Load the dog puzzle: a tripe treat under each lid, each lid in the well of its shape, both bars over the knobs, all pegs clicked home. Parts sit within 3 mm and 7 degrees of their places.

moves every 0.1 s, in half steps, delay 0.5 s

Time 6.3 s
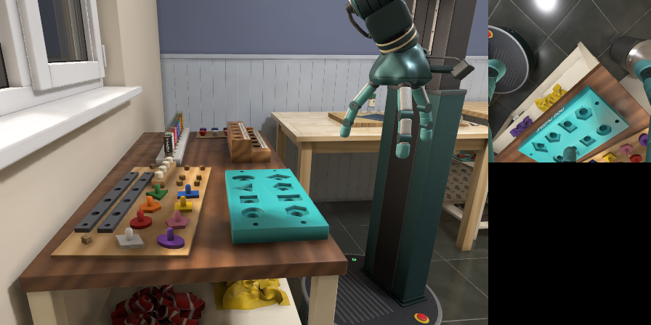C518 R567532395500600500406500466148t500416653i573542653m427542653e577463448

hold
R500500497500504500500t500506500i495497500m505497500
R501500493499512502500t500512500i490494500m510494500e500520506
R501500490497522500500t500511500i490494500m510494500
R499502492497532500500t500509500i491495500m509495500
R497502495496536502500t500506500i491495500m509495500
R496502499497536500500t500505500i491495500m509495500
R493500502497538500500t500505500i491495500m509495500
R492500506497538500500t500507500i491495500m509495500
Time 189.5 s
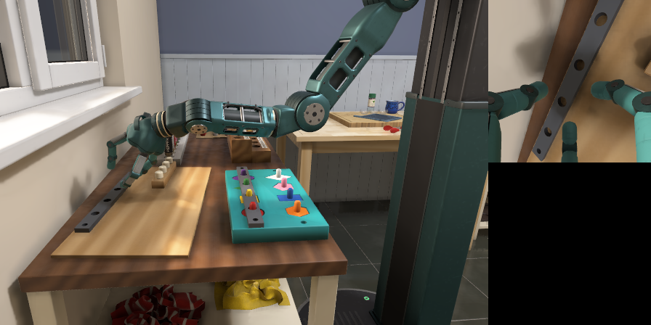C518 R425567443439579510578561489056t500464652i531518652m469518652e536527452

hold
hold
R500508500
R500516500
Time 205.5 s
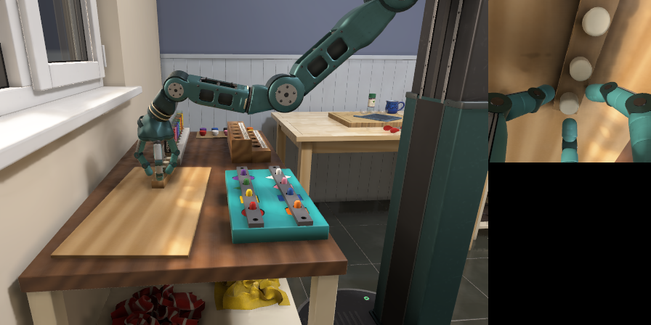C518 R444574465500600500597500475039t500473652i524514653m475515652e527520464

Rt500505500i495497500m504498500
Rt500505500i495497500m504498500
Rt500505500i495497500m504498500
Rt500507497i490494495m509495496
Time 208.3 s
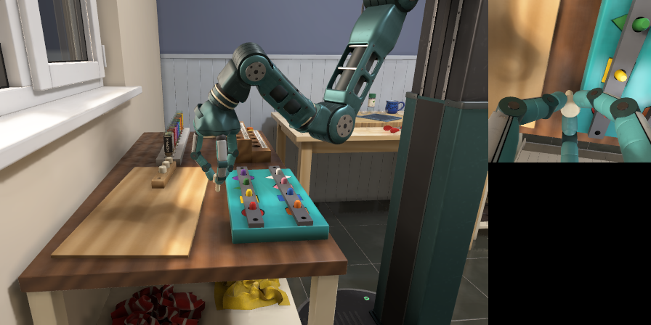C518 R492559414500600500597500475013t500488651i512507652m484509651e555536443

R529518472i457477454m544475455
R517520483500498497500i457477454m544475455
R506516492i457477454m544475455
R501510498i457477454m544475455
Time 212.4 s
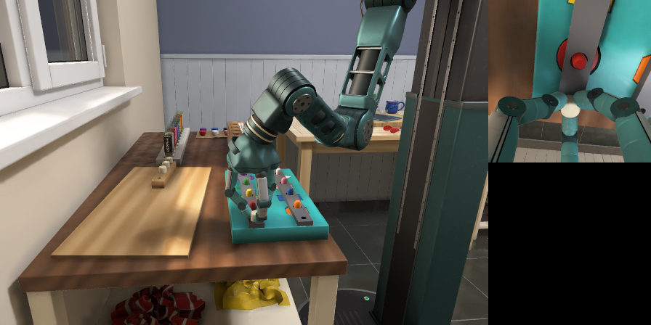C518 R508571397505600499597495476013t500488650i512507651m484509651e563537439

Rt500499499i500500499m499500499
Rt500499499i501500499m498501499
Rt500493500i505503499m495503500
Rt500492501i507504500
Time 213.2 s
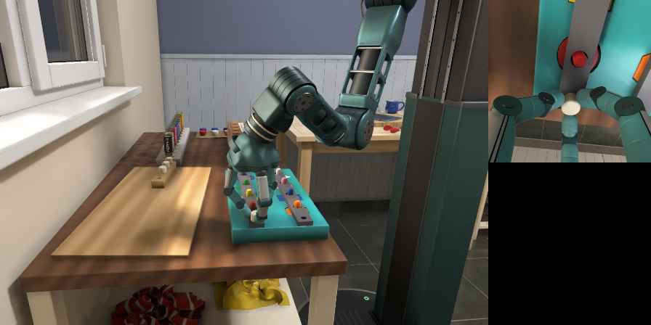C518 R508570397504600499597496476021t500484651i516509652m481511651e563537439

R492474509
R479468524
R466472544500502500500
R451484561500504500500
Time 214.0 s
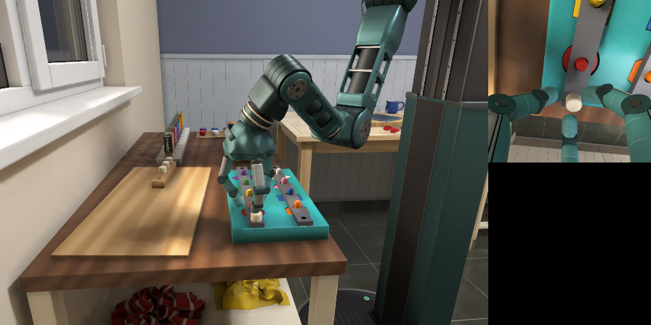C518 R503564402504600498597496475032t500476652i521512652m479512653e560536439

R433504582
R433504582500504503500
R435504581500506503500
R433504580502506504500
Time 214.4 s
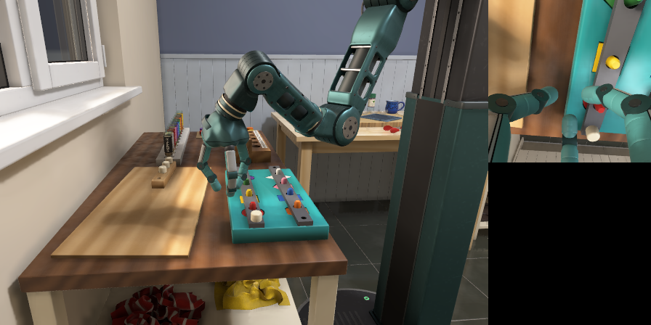C518 R490564419504600499596496471032t500476652i521512652m479512653e554536445

R432502581502506504500
R433502582
R435504581502504501500
R433504580502506501500
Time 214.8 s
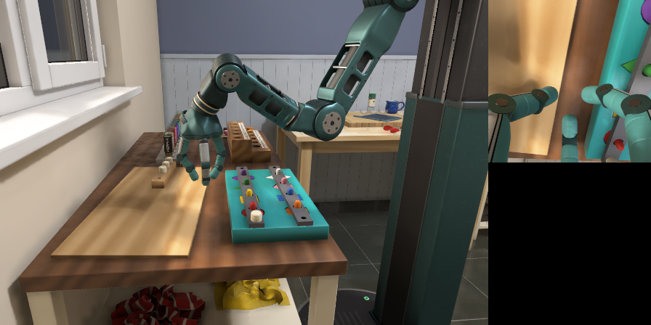C518 R476565437503600499595496468032t500476652i521512652m479512653e547534452

R437502575500506503500
R446502567500506503500
R455504556502506504500
R461504546
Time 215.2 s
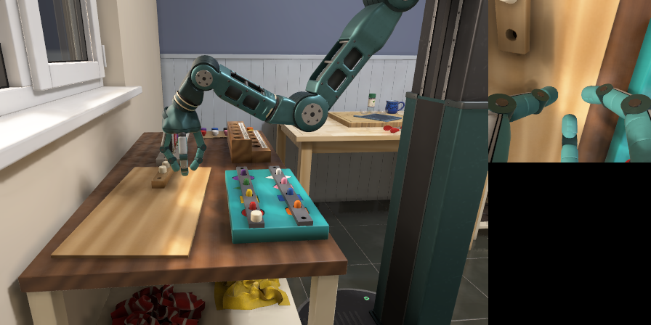C518 R463565452502600499594498465032t500476652i521512652m479512653e540530457

R470504535
R478504526
R488504514
R495502506
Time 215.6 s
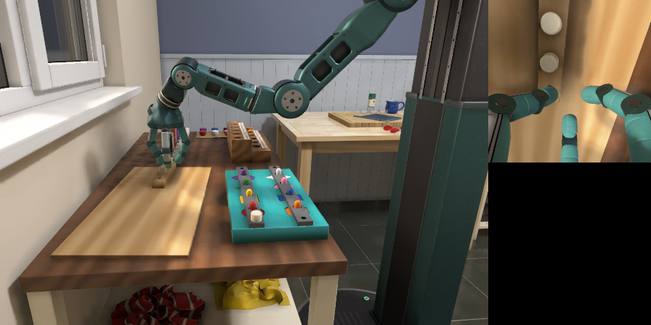C518 R449566470501600500592499460032t500476652i521512652m479512653e529522465

hold
hold
hold
R503506500
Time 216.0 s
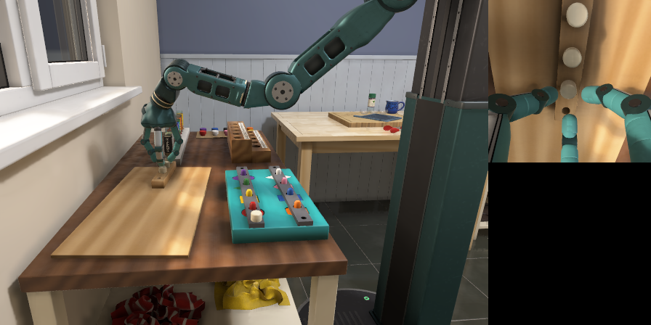C518 R444567475501600500591499460032t500476652i521512652m479512653e526519467

R503512503
R502520501
R502526501
R500524500
R500516500
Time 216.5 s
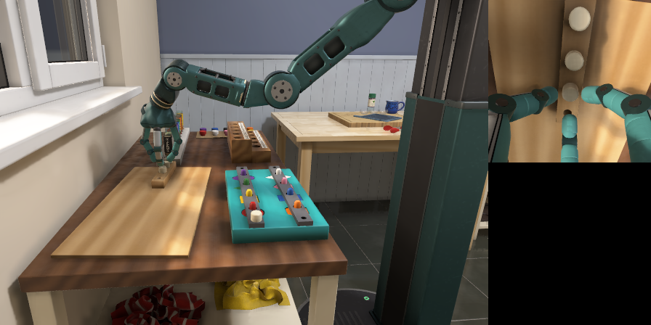C518 R444568476500600500592500460032t500476652i521512652m479512653e525518468

R500506500
hold
hold
Rt500503500i498499500m503499500
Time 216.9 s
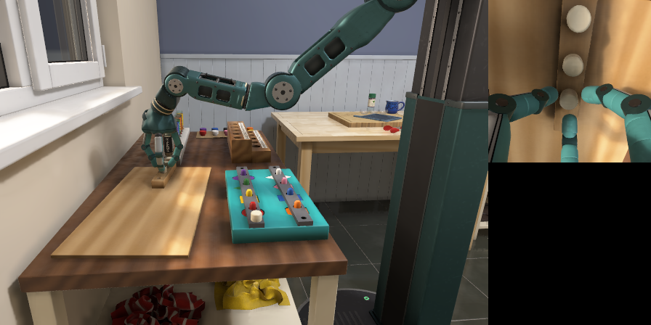C518 R444573476500600500592500460032t500476652i521512652m479512653e526519468

Rt500505500i496498500m504497500
hold
Rt500505500i496498500m505497500
Rt500505500i496498500m505497500
Rt500505500i496498500m505497500
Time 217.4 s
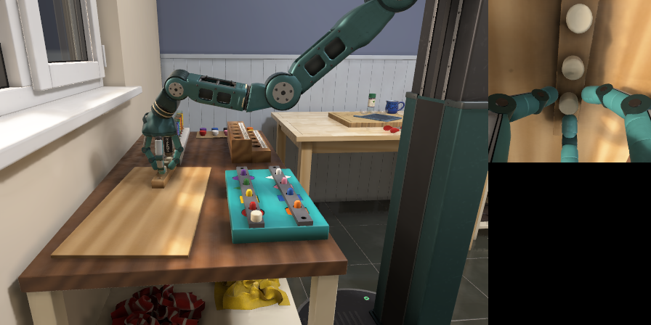C518 R444573476500600500592500460031t500477652i521512652m479512653e526519468

Rt500499500i496498500m500500499
Rt500501500i499500500m502499499
Rt500517491i481489488m522488487
Rt500530482i468482475m535480473
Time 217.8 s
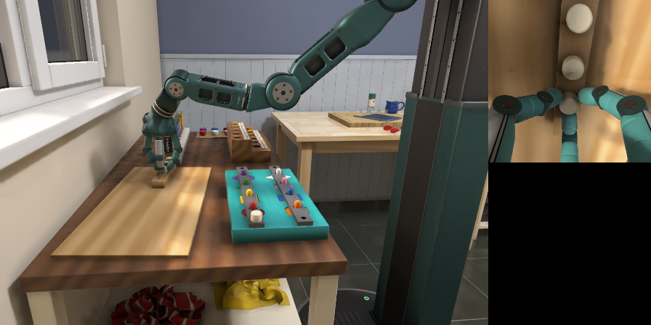C518 R444573476500600500592500460020t500482653i516509652m484509653e526519468

R500498500t500530480i466480471m536479469
R500488500t500529481i467481473m536479470
R501476498
R510456501
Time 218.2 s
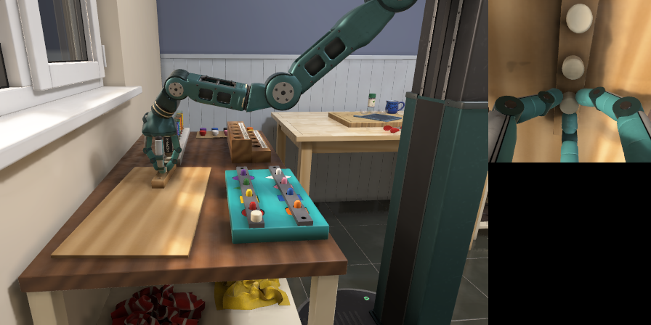C518 R444573476500600500592500460018t500483653i515508653m484509653e526519468

R524444499
R552454500t500530480i466480470m537478467
R582474499t500533477i462478465m541476462
R602490500t500536473i460477459m543475456
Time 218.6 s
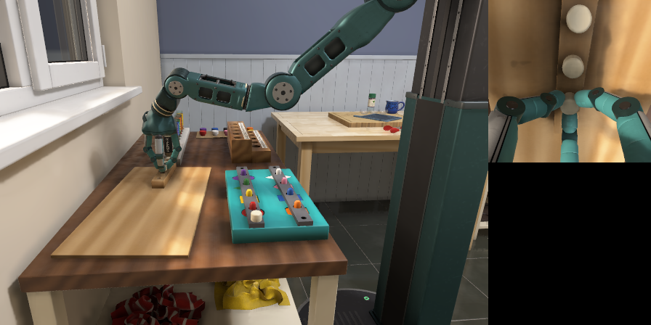C518 R444572476500600500591500460014t500485652i513508651m486508652e526519468

R611498499t500538471i458476456m544474453
R613502499
R613504499
R608504499
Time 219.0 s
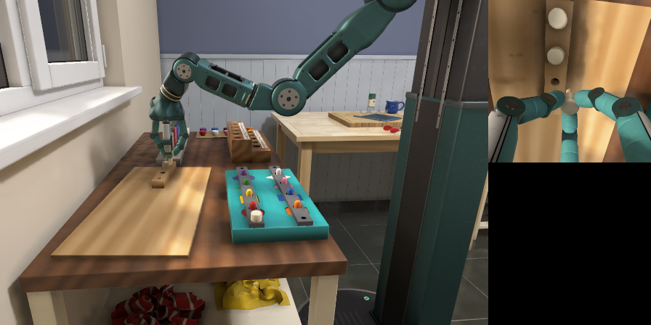C518 R455562476499600500591500460014t500485652i513507651m486508652e534526468

R601504498
R583504497
R565506497
R544508500
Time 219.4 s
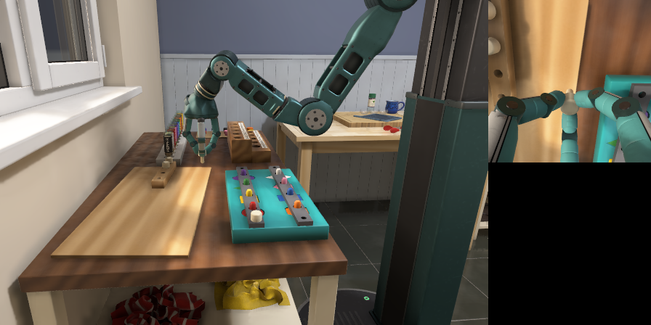C518 R479561475499600500592501460014t500486651i513507651m486508652e552538467

R528510500t500533476i462479465m541476461
R514506502t500529481i467481472m536478469
Rt500528482i468482474m535479470
R500500500m535479470
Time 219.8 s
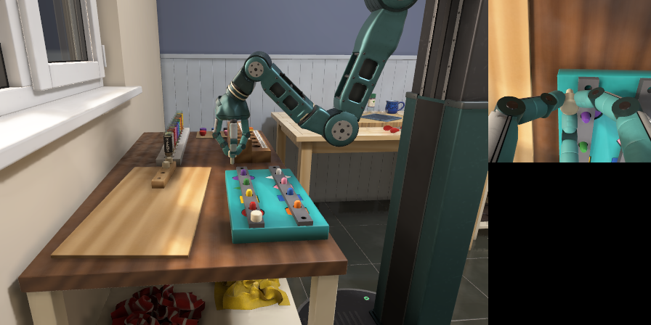C518 R496562475499600500591501460014t500486651i513507651m486508652e564542467

hold
hold
R498504499
R497510497501500498500
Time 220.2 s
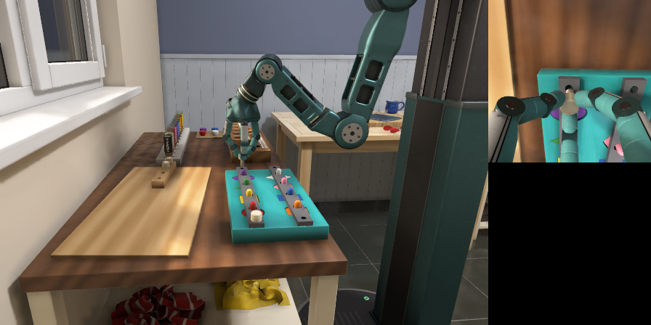C518 R501563475500600500592500460014t500485652i513507651m486508652e571544467

R498514499
R500512500
R500510500
R500508500
R500506500
Rm535478470
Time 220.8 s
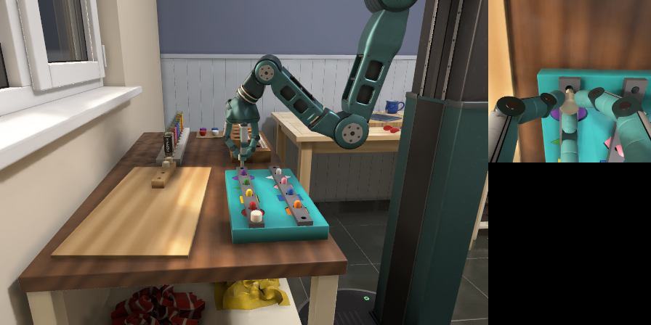C518 R501565475501600500592499460014t500485652i513507651m486508652e571544467

Rt499530480i466481471m537477467
Rt499533477i462479466m540475462
Rt499537471i458477456m544473452
R500508500m544473452
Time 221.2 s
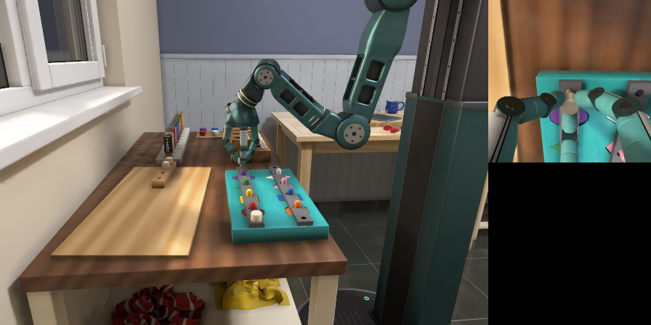C518 R501566475501600501592500460014t500485652i513507651m486508652e572544467

R500512500i458477457m544473452
R502518501m544473453
R501522498
R501522498
R501524498
R501528498
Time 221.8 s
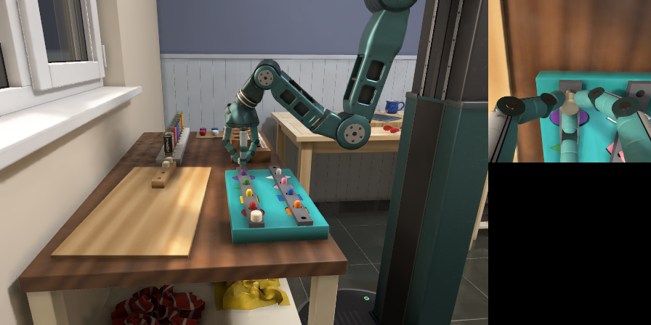C518 R501567475501600501592500460013t500486651i513507651m486508652e572544467

R501530498
R501522498
hold
R500520497
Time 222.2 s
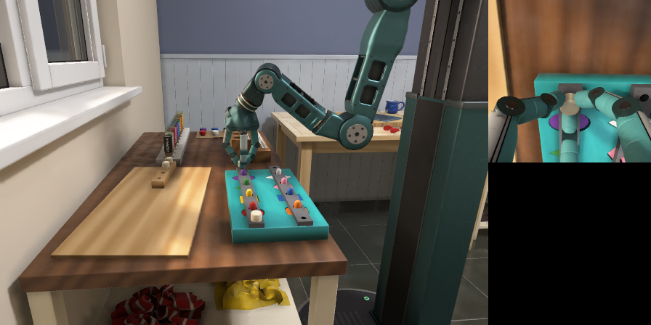C518 R501569475500600501591500460013t500486651i513507650m486508652e574545467

hold
R500518497
R500508497
R500496497
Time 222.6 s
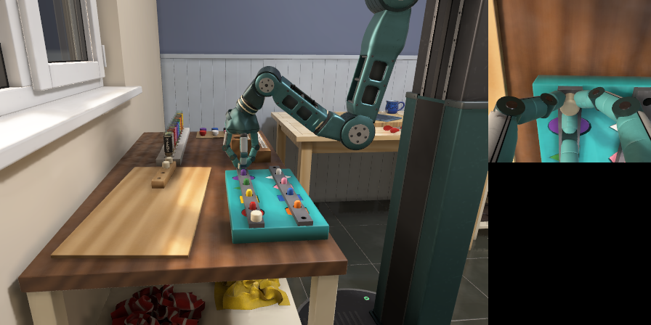C518 R501571475500600501591501460013t500486651i513507650m486508652e575545467

R500494497
hold
hold
Rt500521488i475486482m527484481
Rt500501500i499500500m501500500
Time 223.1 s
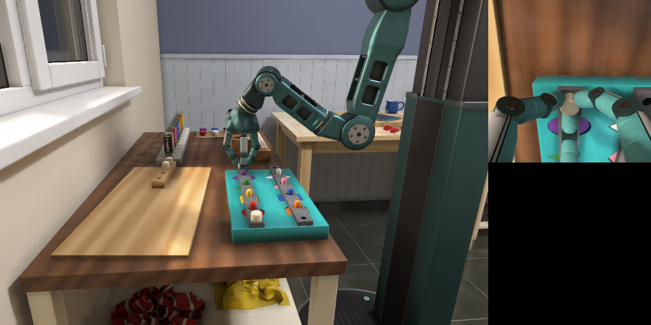C518 R501571475500600500591500460013t500486651i513507650m486508652e574545467

Rt500499500i501500500m499500500
Rt500499500i501500500
Rt500499499i500500499m499500499
Rt500499499i501500499m498501499
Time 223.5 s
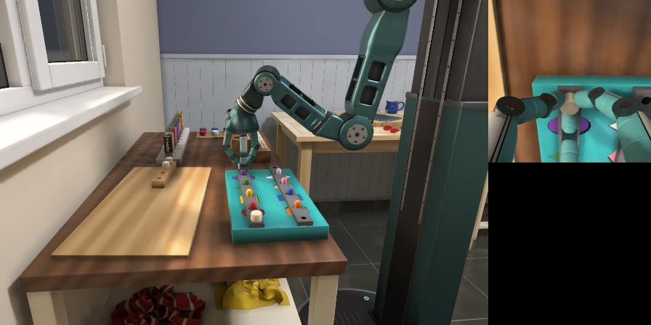C518 R501570475501600500591499460013t500486651i513507651m486508652e574545467

Rt500494500i505503500m494503500
Rt500493500i506503500m495503500
Rt500495501i505503501
Ri502501501
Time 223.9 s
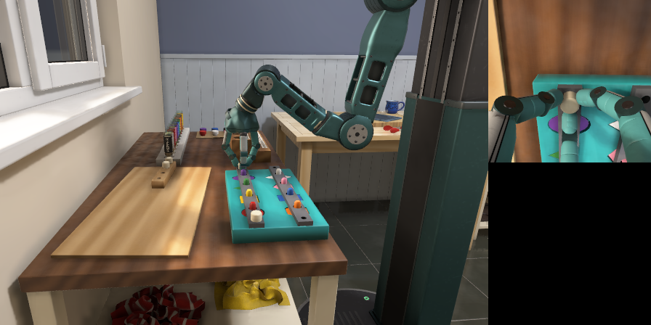C518 R501570475501600500592499460019t500482652i516509652m484509652e574545467

R502494501
R502484501
R487474503
R464470506500502500500
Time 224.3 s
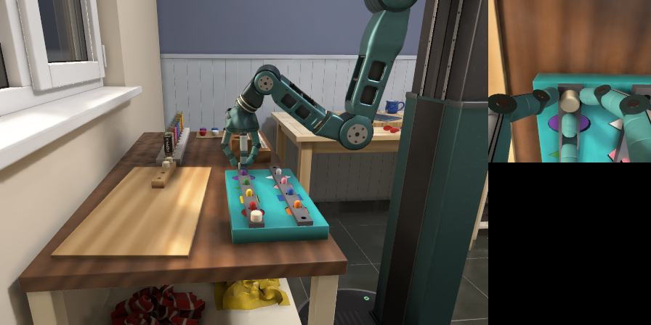C518 R501570475501600500592499460031t500476652i521512652m479512652e574545467

R440476512500510500500
R421488517500524500500
R405498520500532500500
R397504520500530500500
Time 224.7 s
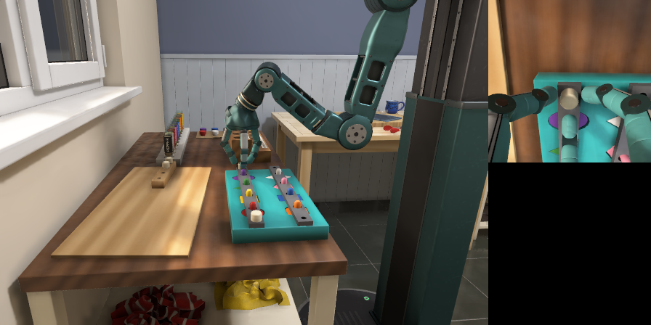C518 R500567475501600501592500460032t500476652i521512653m479512652e572544467

R393506522500528500500
R391506521500528503500
R397506520500530503500
R405506520502532501500
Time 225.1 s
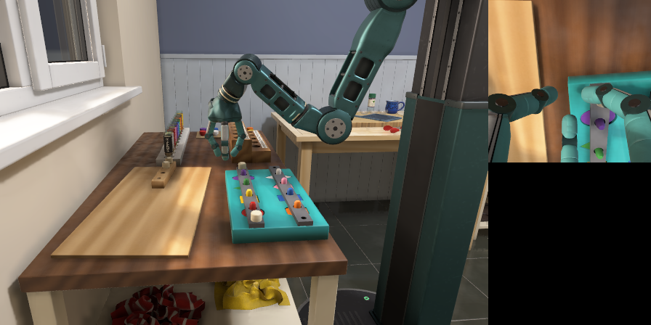C518 R484564478501600500584499446032t500476653i521512653m479512652e555539467

R418506517502528501500
R434506513500518503500
R453508510500510503500
R468508507
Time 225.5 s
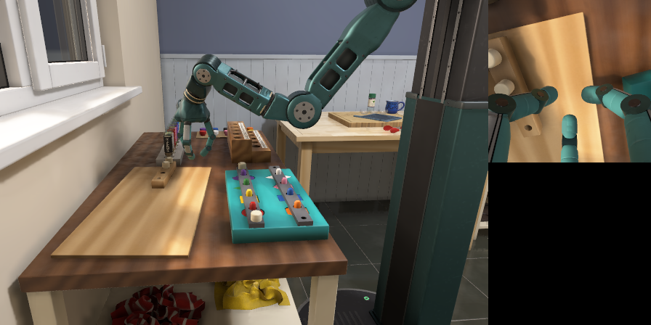C518 R461565483502600499571499429032t500476653i521512653m479512652e535527469

R481506505
R492504501
hold
hold
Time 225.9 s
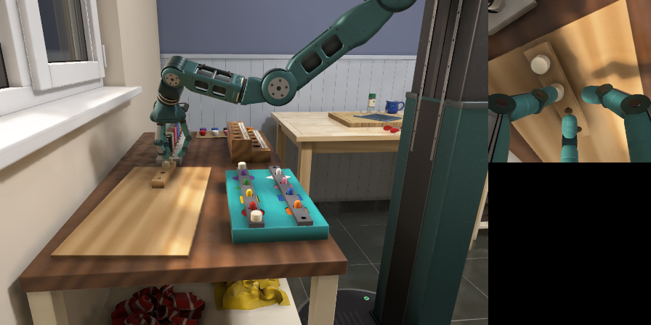C518 R446566486501600500560499420032t500476653i521512653m479512652e522514469

hold
R502506501
R503512503502500501500
R503520503
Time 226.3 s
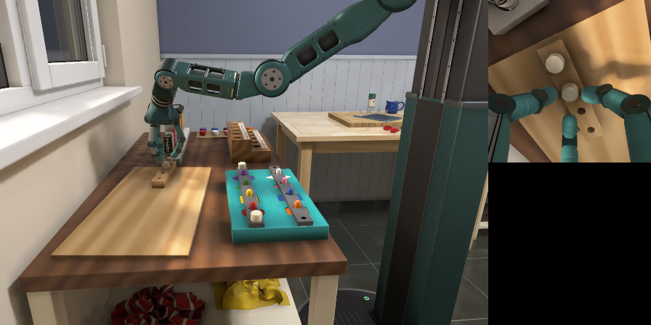C518 R444567487501600500559499419032t500476653i521512653m479512652e520511470

R502526501
R500524500
R500516500
R500508500499500502500
hold
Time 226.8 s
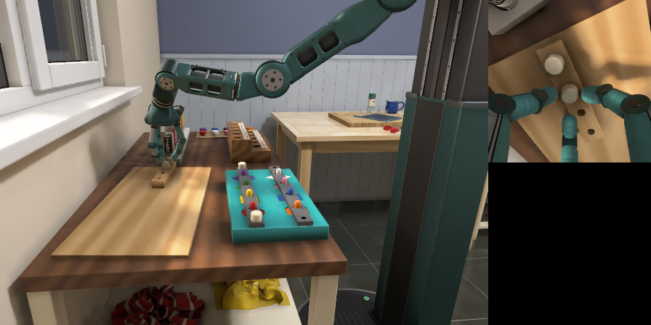C518 R444569487500600500559500419032t500476653i521512653m479512652e520512470

hold
hold
Rt500505500i496497500m504498500
hold
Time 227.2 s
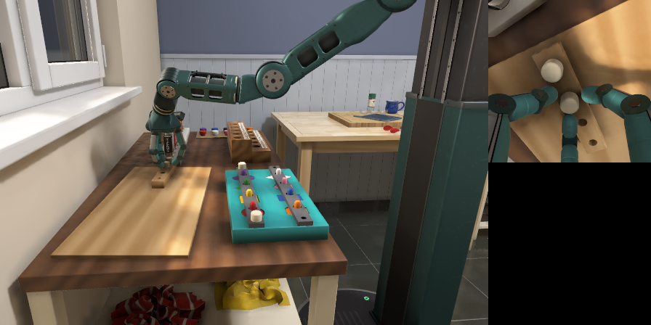C518 R444573487500600500559500419032t500476653i521512653m479512652e520512470

Rt500505500i495497500
Rt500505500i495497500m504498500
Rt500505500i495497500m504498500
Rt500505500i495497500m504498500
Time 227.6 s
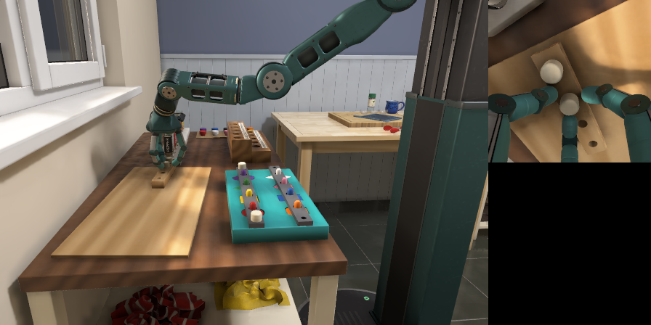C518 R444574487500600500559500419031t500477653i520512653m479512652e521513470

Rt500507497i490495495m509495496
Rt500522486i472484479m527484480
Rt500535474i459477459m541477461
Rt500537471i457475453m543475455
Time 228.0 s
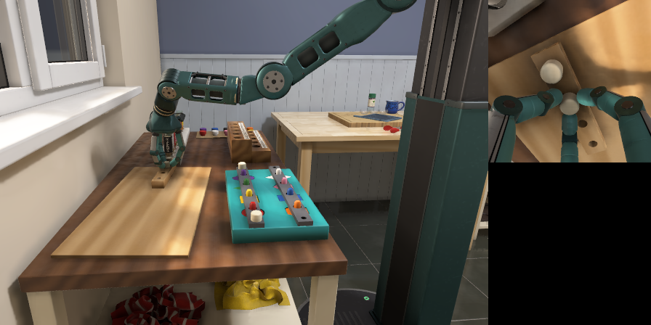C518 R444574487500600500559500419020t500483653i515509653m483510652e521513470

R500494500
R500484500i458476455
R503466500
R508446499
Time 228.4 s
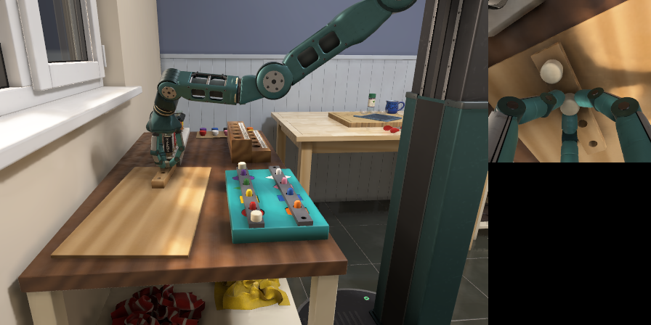C518 R444574487500600500559500419015t500485652i513507652m485509652e521513470

R527442496
R553454493
R581472490
R598484489
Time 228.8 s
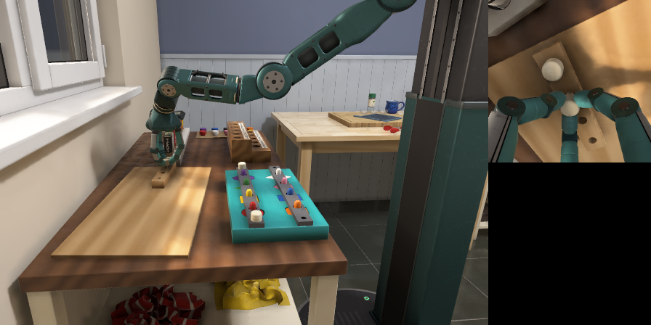C518 R444571487500600500559500419013t500486651i512507651m485509651e521513470

R608492489
R611496489
R611496486
R611498486
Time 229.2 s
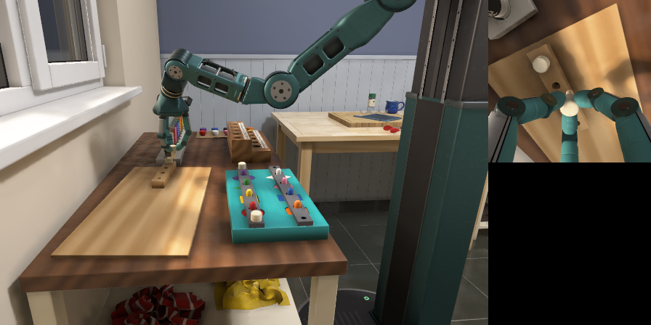C518 R455560486499600500559501419013t500486651i512507651m485509651e529522469

R611498486
R610496488
R608496489
R608498489
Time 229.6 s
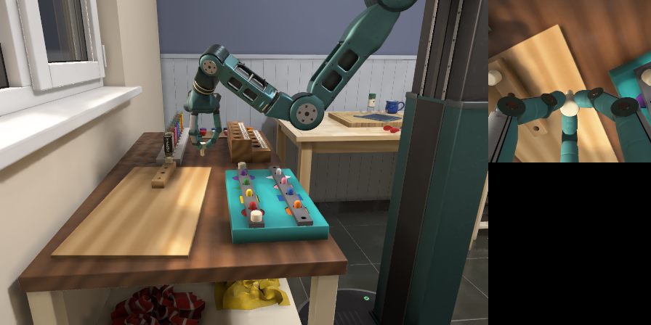C518 R475558483499600500559501419013t500486651i512507651m485509651e542532468

R598500489501500496500
R581502490
R565510492500500497500
R552520494
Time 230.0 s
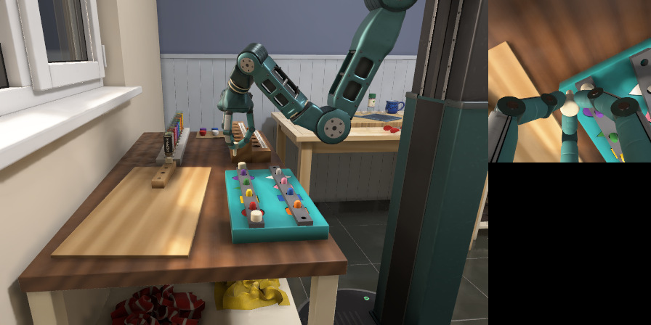C518 R502557480499600500559501420013t500486651i512507651m485509651e563542466

R537526497
R517526499498500499500
R504520498
R500510500
